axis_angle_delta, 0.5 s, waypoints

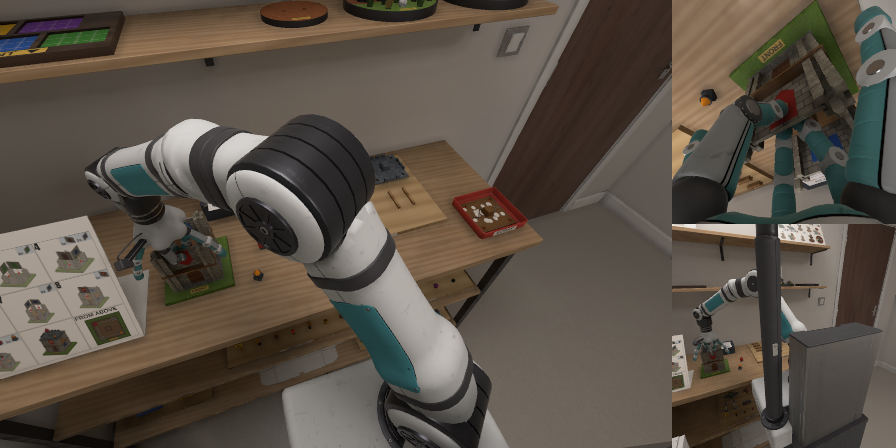R 510 380 138, 8 -2 -100, 100 2 8, 2, tips 0 -8 146, 89 -29 145, 6 7 148, -6 8 147, -89 -29 145. Base. Head -18 49. Camera 15 165 716, 62 -20 -76, -30 -95 0

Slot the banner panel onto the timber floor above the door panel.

position: 0.0 0.1 0.0; rotation: 0.67 0.41 0.62 0.8; gripper: 0.7; thumb: 0.0 -0.4 0.0; index: 0.0 0.0 0.0; middle: 0.2 0.3 0.0; ring: -0.2 0.3 0.0; little: -0.1 0.0 0.0
base: 0.1 0.1 0.0
head: 0.1 0.0
